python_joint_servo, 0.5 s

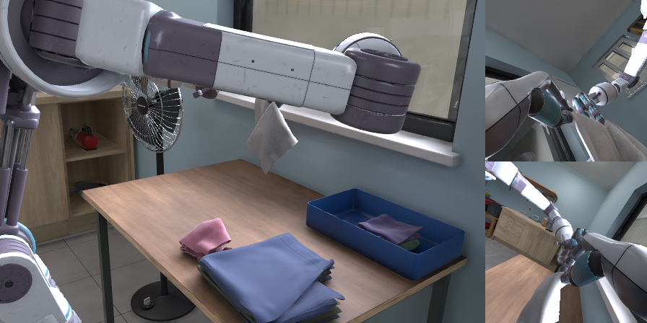R joints 89 46 -79 97 140 -54 -65, 630 -10 383, -14 49 -86, -7 86 50, 0, tips 20 50 154, 31 69 156, 6 61 154. L joints 95 58 -103 101 40 54 33, 654 89 436, 26 -93 -25, 8 28 -96, 0, tips 21 -46 155, 30 -64 155, 6 -61 154. Torso joints 537. Base. Camera -205 -988 619, 56 77 -31, 81 -59 2
right.servo_j([1.559, 0.800, -1.377, 1.691, 2.450, -0.945, -1.128])
right.gripper.move(0.000)
right.move_thumb(0.020, 0.050, 0.154)
right.move_index(0.031, 0.069, 0.156)
right.move_middle(0.006, 0.061, 0.154)
left.servo_j([1.656, 1.016, -1.803, 1.763, 0.691, 0.938, 0.576])
left.gripper.move(0.000)
left.move_thumb(0.021, -0.046, 0.155)
left.move_index(0.030, -0.064, 0.155)
left.move_middle(0.006, -0.061, 0.154)
torso.move(0.537)
base.move(0.000, 0.000, 0.000)

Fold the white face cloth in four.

right.gripper.move(0.033)
right.move_thumb(0.021, 0.029, 0.153)
right.move_index(0.030, 0.086, 0.154)
right.move_middle(0.006, 0.084, 0.154)
left.move_thumb(0.023, -0.063, 0.149)
left.move_index(0.029, -0.053, 0.152)
left.move_middle(0.006, -0.058, 0.153)
